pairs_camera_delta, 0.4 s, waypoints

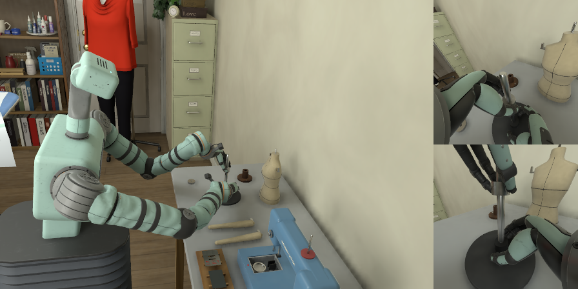R 36 196 1524, -30 33 89, 88 -25 39, 45, tips 13 10 105, 18 69 105, 4 66 105. L 43 96 1484, 50 83 26, -19 40 -90, 29, tips 13 -18 105, 18 -60 105, 3 -60 106. Base. Camera 860, 6 -90 -43

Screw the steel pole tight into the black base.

R: position x=+0 y=+5 z=+3 rotation rx=+0.0 ry=+0.2 rz=-0.2 grip=-4 thumb thumb_x=-7 thumb_y=+3 thumb_z=+0 index index_x=+0 index_y=+0 index_z=+0 middle middle_x=-1 middle_y=-3 middle_z=+0 | L: position x=-2 y=+5 z=-2 rotation rx=+2.2 ry=-15.5 rz=-6.0 grip=-1 thumb thumb_x=+0 thumb_y=-1 thumb_z=+0 index index_x=+0 index_y=+0 index_z=+1 | base forward=+0 left=+0 turn_left=+0.0
